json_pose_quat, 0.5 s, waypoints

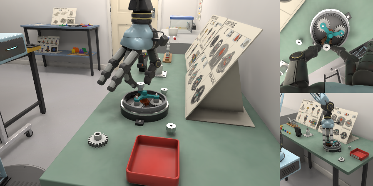R 633 80 91, -1 0 -100, -74 -67 1, 32, tips 0 -28 176, 30 125 157, 0 26 178, -30 125 157. Camera 681 -533 313, -7 91 -40, 100 8 1
{"arm": {"position": [0.633, 0.080, 0.091], "rotation": [0.002, 0.914, -0.405, -0.002], "gripper": 0.032, "thumb": [0.000, -0.028, 0.176], "index": [0.030, 0.125, 0.157], "middle": [0.000, 0.026, 0.178], "ring": [-0.030, 0.125, 0.157]}}

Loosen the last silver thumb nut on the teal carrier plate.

{"arm": {"position": [0.633, 0.080, 0.086], "rotation": [0.003, 0.867, -0.498, -0.002], "thumb": [0.000, -0.028, 0.175], "middle": [0.000, 0.027, 0.178], "ring": [-0.030, 0.124, 0.157]}}
